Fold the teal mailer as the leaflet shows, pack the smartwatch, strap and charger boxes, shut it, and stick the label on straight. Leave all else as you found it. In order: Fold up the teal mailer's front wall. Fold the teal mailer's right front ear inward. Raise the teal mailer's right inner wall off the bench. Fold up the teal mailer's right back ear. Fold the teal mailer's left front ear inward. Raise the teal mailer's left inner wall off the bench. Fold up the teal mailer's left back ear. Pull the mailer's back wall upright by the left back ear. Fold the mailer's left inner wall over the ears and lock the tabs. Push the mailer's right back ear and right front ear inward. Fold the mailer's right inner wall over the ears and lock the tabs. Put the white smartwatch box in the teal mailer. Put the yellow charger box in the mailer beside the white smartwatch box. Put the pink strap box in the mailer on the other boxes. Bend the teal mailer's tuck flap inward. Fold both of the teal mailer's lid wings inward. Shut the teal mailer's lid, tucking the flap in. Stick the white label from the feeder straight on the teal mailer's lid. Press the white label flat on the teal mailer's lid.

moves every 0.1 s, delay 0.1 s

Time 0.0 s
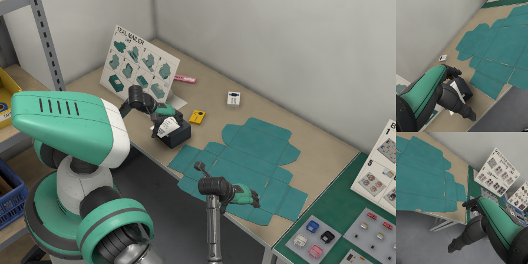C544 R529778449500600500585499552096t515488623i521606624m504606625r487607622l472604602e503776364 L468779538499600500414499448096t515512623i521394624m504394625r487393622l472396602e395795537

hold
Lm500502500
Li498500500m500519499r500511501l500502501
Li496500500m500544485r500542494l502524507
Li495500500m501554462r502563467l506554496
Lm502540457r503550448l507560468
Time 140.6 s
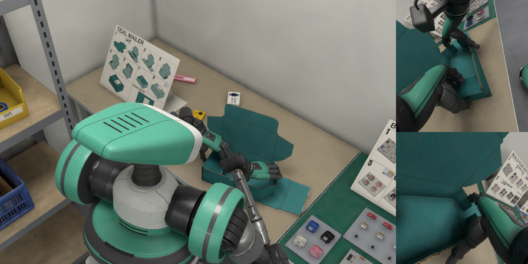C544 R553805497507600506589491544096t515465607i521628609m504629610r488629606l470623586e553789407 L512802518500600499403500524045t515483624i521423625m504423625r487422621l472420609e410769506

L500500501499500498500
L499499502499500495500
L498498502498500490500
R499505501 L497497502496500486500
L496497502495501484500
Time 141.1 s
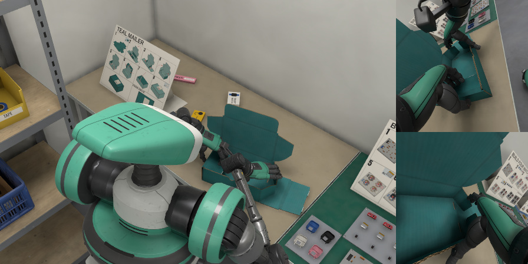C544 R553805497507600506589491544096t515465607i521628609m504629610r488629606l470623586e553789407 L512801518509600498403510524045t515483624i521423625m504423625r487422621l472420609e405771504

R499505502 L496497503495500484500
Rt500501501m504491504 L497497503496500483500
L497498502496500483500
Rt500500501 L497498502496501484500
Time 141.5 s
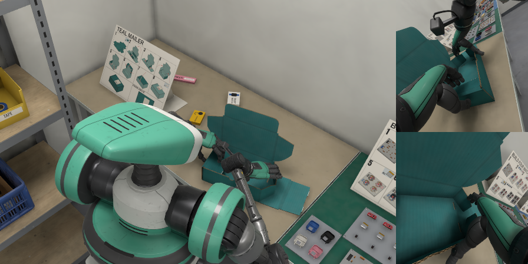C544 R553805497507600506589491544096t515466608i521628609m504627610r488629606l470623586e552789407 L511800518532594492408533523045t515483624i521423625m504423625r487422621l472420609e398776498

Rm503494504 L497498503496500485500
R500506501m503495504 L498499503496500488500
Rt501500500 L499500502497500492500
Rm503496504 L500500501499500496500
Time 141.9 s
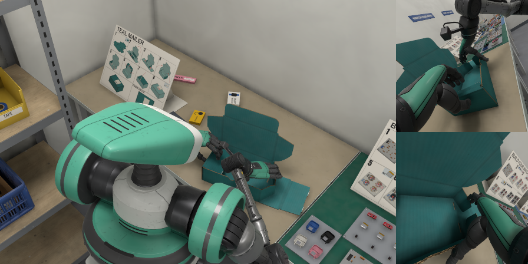C544 R553804497507600506589491544096t515465608i521628609m505626610r488629606l470623586e552789407 L510798519549586487417551521045t515483624i521423625m504423625r487422621l472420609e396779493

hold
Rm502496503
Rm502496503
Rm502497503
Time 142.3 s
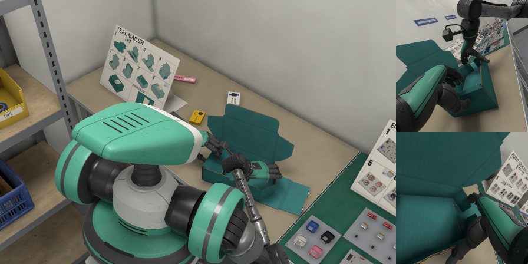C544 R553804497507600506589491544096t515465608i521628609m505627611r488629606l470623586e553789407 L510798519551585487418553521045t515483624i521423625m504423625r487422621l472420609e395780492

Lt500506500i500494500m500494500r500494500l500494500
Rm503497503 L502500501t500512500i500488500m500488500r500489500l500491500
Lt500516500i500484500m500484500r500485500l500489498
Rm503496502 Lt500518500i500487501m500483500r500483500l500489496
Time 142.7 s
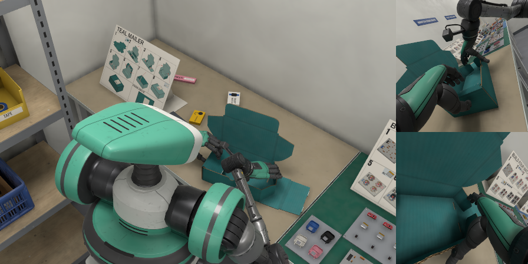C544 R553805497507600506589491544096t515465608i521628609m504629610r488629606l470623586e553789407 L510798519551585487418553521062t515492624i521414625m504414625r487414622l472412609e396780493

Lt501516499i500484499m500483499r500484500l500486494
Lt501512499i500488499m500488500r500491500l499488495
Lt500506499r500494500
Ll500498499
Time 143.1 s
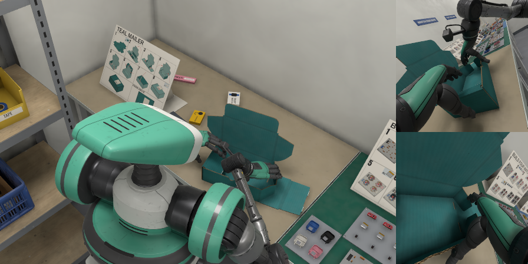C544 R553805497506600506589492544096t515465608i521628609m504629609r488629606l470623586e552789407 L510798519551585487418553521096t515511623i521395624m504395625r487396622l472397603e396780493

Rt501501500
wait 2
L502500500
L503499500
L504498500
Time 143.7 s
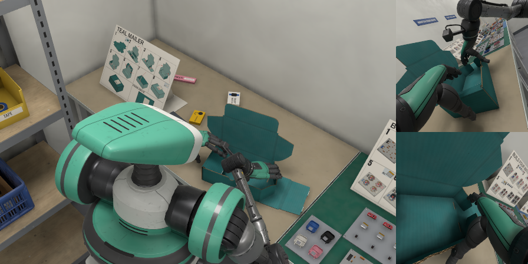C544 R553805497506600506589492544096t515465607i521628609m504629609r488629606l470623586e552789407 L511798519551585487418553521096t515512623i521394624m504394626r487393622l472396602e396780493

Rm503495504 L504498500
Rt500501501m503494504 L505499500
L505498500
L505498500
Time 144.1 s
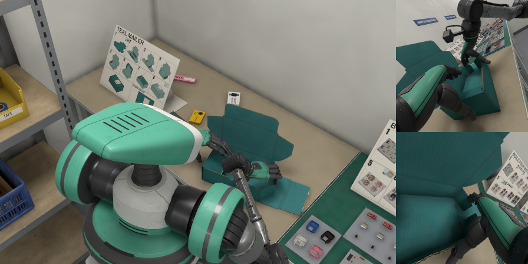C544 R553805497506600506589492544096t515465608i521628609m504630609r488629606l470623586e552789407 L512797518551585487418553521096t515512623i521394624m504394626r487393622l472396602e397780493

L505497500
Rm504494504 L506498499
L506497500
Rm504493504 L505498500
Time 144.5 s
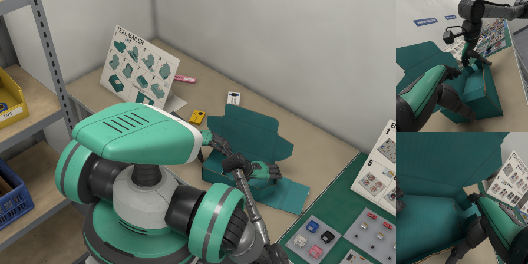C544 R553805497506600506589492544096t515465608i521628609m504629609r488629606l470623586e552789407 L514796518551585487418553521096t515512623i521394624m504394626r487393622l472396602e398780494

L504498500
L504499500
L504498500
L504499500
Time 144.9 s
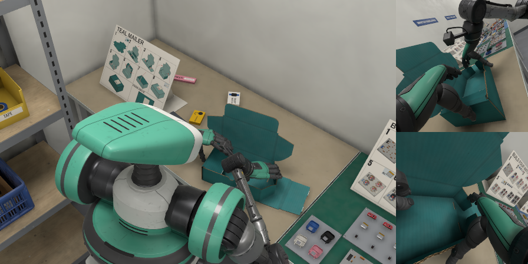C544 R553805497506600506589492544096t515465608i521628609m504629609r488629606l470623586e552789407 L516795518551585487418553521096t515512623i521394624m504394626r487393622l472396602e400779494

Rm503493504 L503499500
hold
hold
L501500500
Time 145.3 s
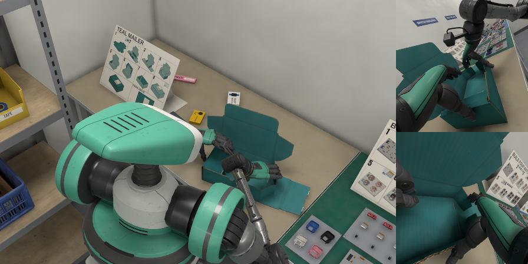C544 R553805497506600506589492544096t515465608i521628609m504629609r488629606l470623586e552789407 L516794517551585487418553521096t515512623i521394624m504394626r487393622l472396602e400779495

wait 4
Li501500500m501500500r500508501l500501501
Li502500500r501538496l501520507
Rm503492504 Li503500500m502500500r502562470l505551499
Lr502552450l507562471
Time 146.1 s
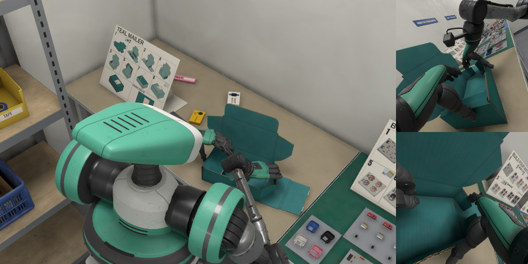C544 R553805497506600506589492544096t515465608i521628609m504629609r488629606l470623586e552789407 L516794517551585487418553521096t515512623i522394624m505394626r488421621l473409608e400779495

Lr502525455l505540452
Rm503493504 Lr501504475l501512464
Ll500499483
Lr500499496
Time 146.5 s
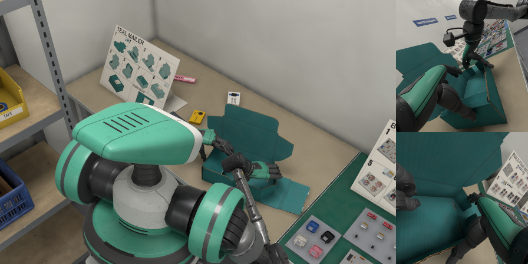C544 R553805498506600506589492544096t515465608i521628609m504628609r488629606l470623586e553789407 L516794517551585487418553521096t515512623i524394624m506394626r490460569l478461564e400779495

Lt500495501i500509501m500505499l501500497
Rm503494504 Lt500489501i500515501m500511499r500500499
L500501501t500498501i500514501m500512500
Lt501503500i500512500m501513501
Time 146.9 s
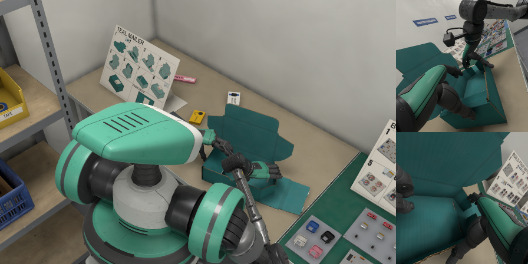C544 R553805497506600506589492544096t515465608i521628609m504628610r488629606l470623586e552789407 L516795517551585487418553521089t515508623i524407625m506402625r490460566l479461560e400779495

Li500512500m501513501
Li500510500m500512500
Rt500500501 Li500505500m500505500
Rt500500501m502494504 Li500502500m500505500
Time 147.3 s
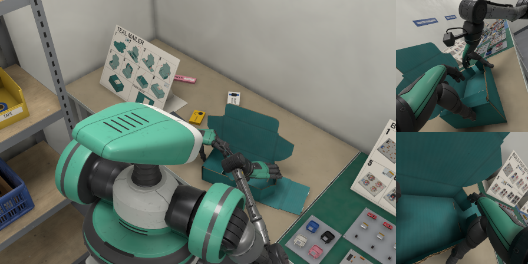C544 R553805497506600506589492544096t515465608i521628609m504628610r488629606l470623586e552789407 L516795517551585487418553521078t515512623i524420626m506418626r490460566l479461560e400779495

Rt500499500 Lt500487503i500504500m500504499r500500499l500500499
Rt500500499 Lt499493502i500501500m500502500r500500499l500499500
L501500501t500493502i500502500m500502500
Rt501501500 Lt500491502i500502500m500503500r500500499l500500499
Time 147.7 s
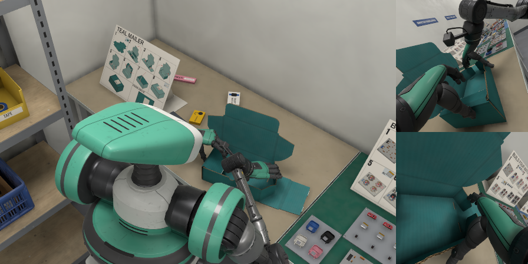C544 R553805498506600506589492544096t514464607i521628609m504628610r488629606l470623586e553789407 L516795517551585487418553521072t515508624i524423626m506421625r490460565l479461559e400779495

Li500503499r500500498l500500498
Rm503494504 Lt500491501m500502499
Rt501501501
Lt500492501r500499499l501500499
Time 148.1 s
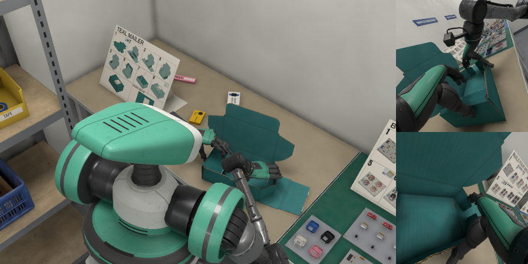C544 R553805497506600506589492544096t514465607i521628609m504629610r488629606l470623586e552789407 L516795517551585487417552521066t515506624i524426625m506424625r490460564l478460558e400779495

hold
Rt502501501
hold
hold
hold
hold
Rt501501500
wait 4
Rm504493504
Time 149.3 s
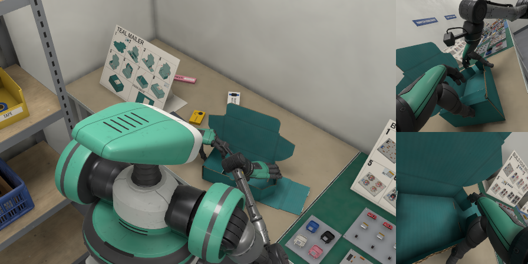C544 R553805497506600506589492544096t515465607i521628609m504629610r488629606l470623586e553789407 L516795517551585487417552521066t515506624i524426625m506424624r490459563l479460557e400779495

hold
hold
Rm503492504
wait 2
Rt501500501
hold
Rt501500500
hold
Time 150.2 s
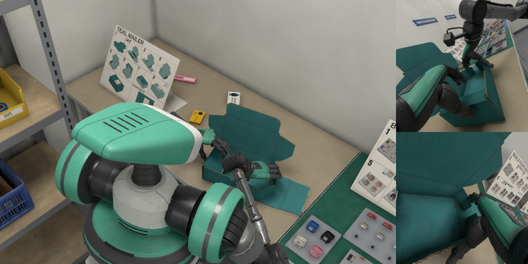C544 R553805498506600506589492544096t515465607i521628609m504629610r488629606l470623586e553789407 L516795517551585487417552521065t515506624i524426625m506424624r490459563l479460557e400779495

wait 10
Rt500501500
hold
hold
Rt500500501 L502501500
L501501500
Rm502493503 L500502501
L500502501
L499503501t500492501i500502500m500502500
Rt501501500 L498503501
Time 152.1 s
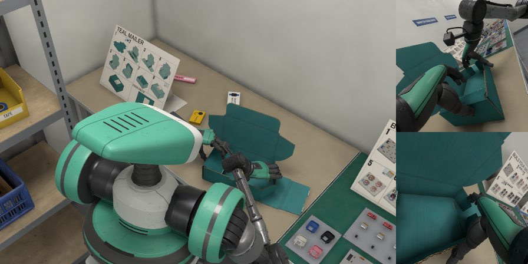C544 R553805498506600506589492544096t515465607i521628609m504628609r488629606l470623586e553789407 L515795518551585487417552521064t515504625i524426625m506424624r490459563l479460557e399779494

Rm502493504 L498503501m500502500
L498503501t500494501i500502500m500502500
L497503502t501494500
L497503502
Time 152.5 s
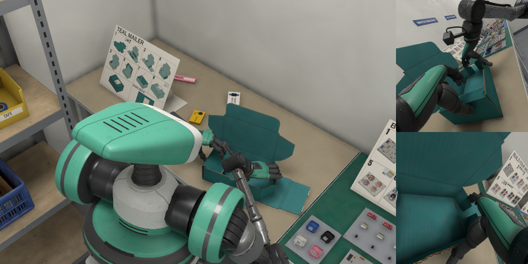C544 R553805498506600506589492544096t515465607i521628609m504628609r488629606l470623586e553789407 L514796518551585487418553521055t514498625i524429625m506427624r490459563l479460557e398780494

Rm502493505 L497503502t501496500i500501500m500501500
L497503501t500496500i500503500m500503500
L497503502t500496500i500503500m500504500
L497503502t500495500i500496500m500497500r500500499
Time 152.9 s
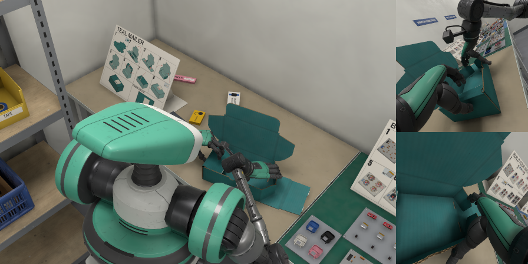C544 R553805498506600506589492544096t515465607i521628609m504629610r488629606l470623586e553789407 L512797518551585487418553521047t515493625i524432625m506430624r490459563l479460557e397780493

L497503502t500493500m500496500l500500499
L497503501t500497500i500491501m500492501r500501503l500500503
L498502501t500495499e497497501
L499502501r500500502l500500502
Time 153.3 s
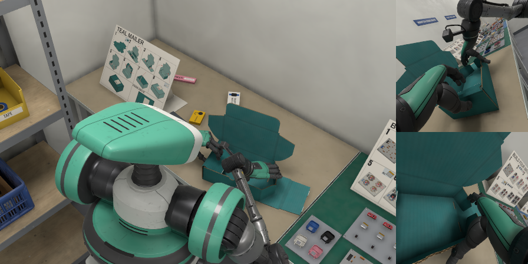C544 R553805498506600506589492544096t515465607i521628609m504629610r488629606l470623586e553789407 L511798519551585487418553521049t515488625i524424625m506424625r490460564l479461558e396780493

L499501502r500500501
Rm501493504 Lt500499500m500499500
Rt501500500
hold
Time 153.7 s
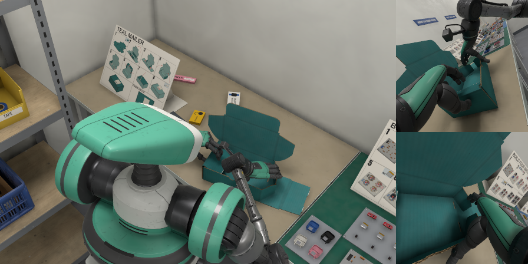C544 R553805498506600506589492544096t515465607i521628609m504629610r488629606l470623586e552788407 L511798519551585487418553521048t515485624i524422626m506422625r490460566l479461559e396779493

hold
L501501500500500502500
L501501500501500505500
L503502500502500510500
L504502500504500514500
